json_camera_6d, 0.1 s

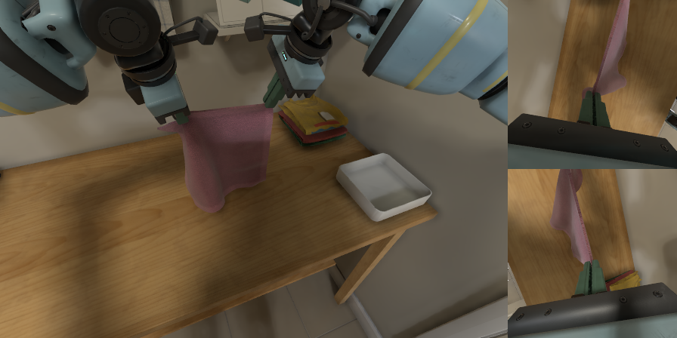R 33 -138 476, -35 40 85, -29 -90 31, 2. L -133 -97 432, 1 31 95, 37 88 -29, 2. Base. Head 0 45. Camera 522, 0 -71 -71
{"right": {"position": [0.033, -0.138, 0.476], "rotation": [-0.893, 0.137, -0.429, -0.289, -0.905, 0.312], "gripper": 0.002}, "left": {"position": [-0.133, -0.097, 0.432], "rotation": [0.930, -0.352, 0.107, 0.368, 0.884, -0.288], "gripper": 0.002}, "base": [0.000, 0.000, 0.000], "head": [-0.001, 0.784]}

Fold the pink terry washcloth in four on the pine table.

{"right": {"position": [0.027, -0.147, 0.490], "rotation": [-0.895, 0.136, -0.426, -0.278, -0.915, 0.292], "gripper": 0.002}, "left": {"position": [-0.138, -0.106, 0.446], "rotation": [0.929, -0.356, 0.105, 0.371, 0.889, -0.270], "gripper": 0.001}, "base": [0.000, 0.000, 0.000], "head": [-0.001, 0.783]}
